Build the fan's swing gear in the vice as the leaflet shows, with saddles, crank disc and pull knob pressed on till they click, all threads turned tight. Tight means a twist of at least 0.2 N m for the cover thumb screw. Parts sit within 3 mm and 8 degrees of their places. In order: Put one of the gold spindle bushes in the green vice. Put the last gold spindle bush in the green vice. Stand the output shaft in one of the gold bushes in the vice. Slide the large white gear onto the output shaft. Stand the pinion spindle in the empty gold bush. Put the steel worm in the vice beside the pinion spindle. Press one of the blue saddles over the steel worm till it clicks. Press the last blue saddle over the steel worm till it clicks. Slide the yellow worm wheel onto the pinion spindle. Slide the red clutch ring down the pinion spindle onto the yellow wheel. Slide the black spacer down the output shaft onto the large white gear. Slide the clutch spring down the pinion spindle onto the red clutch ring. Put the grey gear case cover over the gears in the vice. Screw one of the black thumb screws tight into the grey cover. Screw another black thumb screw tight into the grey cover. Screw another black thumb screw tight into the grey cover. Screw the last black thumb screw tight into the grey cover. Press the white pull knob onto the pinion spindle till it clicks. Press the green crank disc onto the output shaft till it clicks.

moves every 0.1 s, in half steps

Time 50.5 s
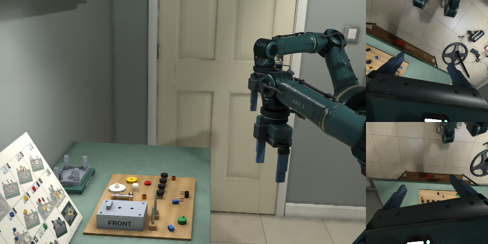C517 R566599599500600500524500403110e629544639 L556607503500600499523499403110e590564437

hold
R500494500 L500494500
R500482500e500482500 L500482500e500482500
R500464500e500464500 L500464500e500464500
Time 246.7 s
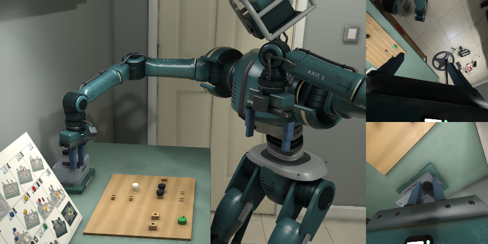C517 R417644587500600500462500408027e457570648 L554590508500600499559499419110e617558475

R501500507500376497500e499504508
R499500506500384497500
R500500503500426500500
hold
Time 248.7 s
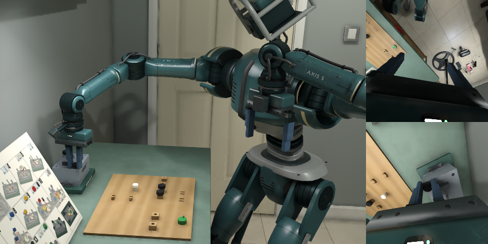C517 R415644586500600500404500527022e457569645 L554590508500600499559499419110e617559475

hold
R504498502500450500510
R506498501500400500505
R507500502500376500500e501500507
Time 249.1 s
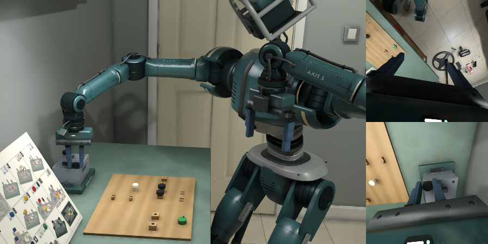C517 R415644586500600500400500494027e457570646 L554590508500600499559499419110e617559475

R507502502502376499500
R507500502502376499500
R505500503502376499500e502504509
R504500505502376499500
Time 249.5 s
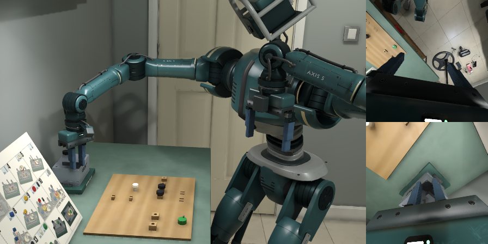C517 R416644587500600500452500412027e457571647 L554590508500600499559499419110e617559475

R502500506502376499500e501500504
R501500507500376497500
R499500506499384498500
R498502504500426500500
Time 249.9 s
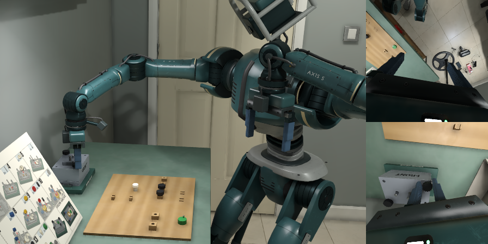C517 R417644588500600500533499406027e457571649 L554590508500600499559499419110e617559475

hold
R500500500500496500500
hold
hold
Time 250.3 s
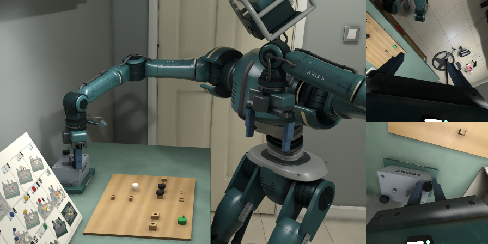C517 R417644588500600500538500407027e457572649 L554590508500600499559499419110e617559475

R500498497500550500491e499492493 Le500500500
R501498494500600500500
R499498493501622502500
R498498494500622503500e498494488
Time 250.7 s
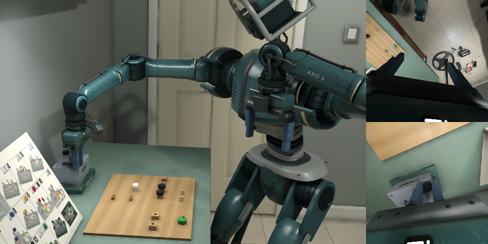C517 R417644587500600500472501404022e457571648 L554590508500600499559499419110e617559475

R497498493498624501494
R495498494498624501500
R495498497498624501500e499494493
R493498498500624503500
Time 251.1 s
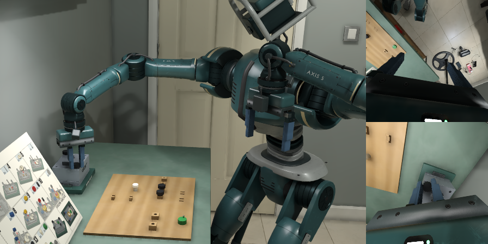C517 R416644586501600500408501462022e457570646 L554590508500600499559499419110e617559475

R493498498500624503500
R494498499500616503500
R496498501500574503500
R498498501500530503500e500492500
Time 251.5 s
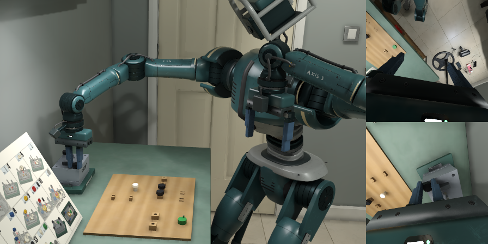C517 R415644586501600500404501526022e457570645 L554590508500600499559499419110e617559475

R500498500
hold
R500498500500490500510
R503498500500450500505
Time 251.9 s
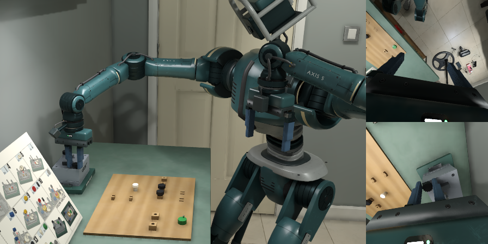C517 R415644586500600500402500521031e457569645 L554590508500600499559499419110e617559475

R506500501500406500500
R507502502502382499500e501500504
R507500502502376499500
R507500502500376500500
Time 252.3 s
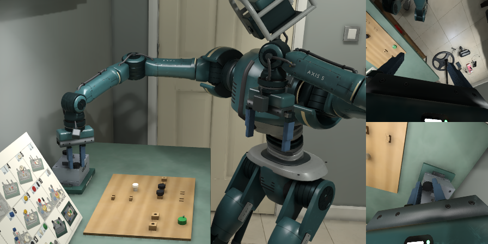C517 R416644586500600500419500442027e457570646 L554590508500600499559499419110e617559475

R504502505500376500500
R502500506502376499500e501502504
R502500506502376499500
R502500506502376499500
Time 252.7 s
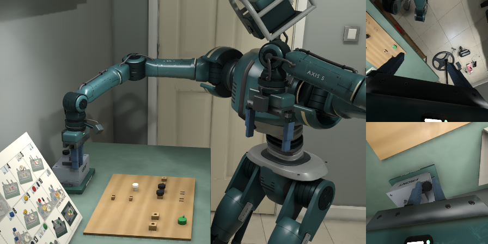C517 R417644587500600500494500400027e457571648 L554590508500600499559499419110e617559475

R501502507502384499500e499502506
R498500504500426500500
R498498501500472500500
hold
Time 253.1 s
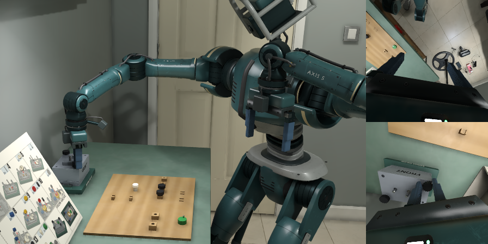C517 R416644588500600500538500407027e457571649 L554590508500600499559499419110e617559475

hold
R500500497500550500491
R501500494498598501500e499496493 Le500502500
R499500493498622501500
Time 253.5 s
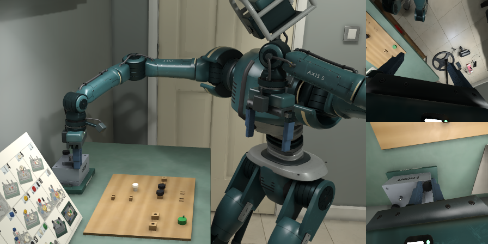C517 R417644588500600500494500400023e457571648 L554590508500600499559499419110e617559475

R499500493498624501500
R498500494498624501500e498494488
R496500495498624501494
R495500497498624501500
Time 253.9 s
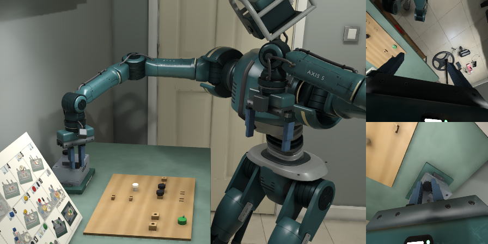C517 R416644587500600500425500433022e457570647 L554590508500600499559499419110e617559475

R495500497498624501500
R493500498500624503500e501494494 Le500500500
R494500499500616503500
R497500500500574503500
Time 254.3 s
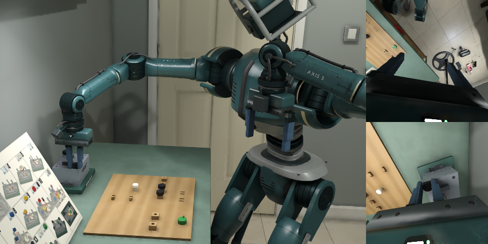C517 R415644586501600500402501522022e457570645 L554590508500600499559499419110e617559475

R500500500498530501500
R500500500
hold
R502500499500490500510
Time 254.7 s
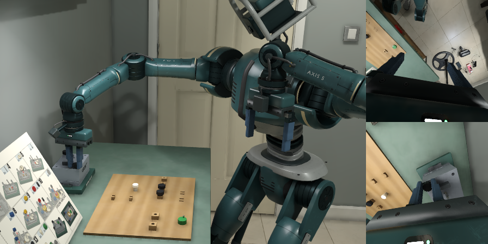C517 R415644586500600500404500527022e457570645 L554590508500600499559499419110e617559475

R503500500500448500505
R504500499500404500500e501500504
R506500501500382500500
R507498502502378499500
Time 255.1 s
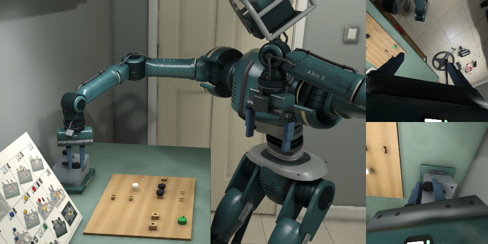C517 R415644586500600500404500472027e457570646 L554590508500600499559499419110e617559475

R507500505502376499500e501498504
R504500505502376499500
R504500505500376500500
R502500506502376499500
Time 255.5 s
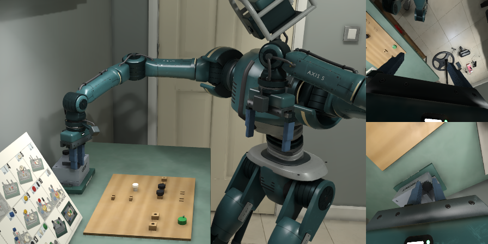C517 R417644587500600500462500408027e457571648 L554590508500600499559499419110e617559475

R501500507502376499500e499504506
R499500506500384497500
R500500503499426498500
R500502503500472500500
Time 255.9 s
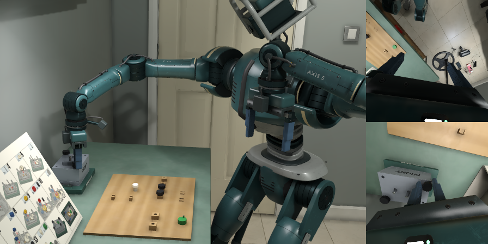C517 R417644588500600500537500407027e457572649 L554590508500600499559499419110e617558475

R500500500
hold
R499500498500508500491
R500500497500550500500e498494494
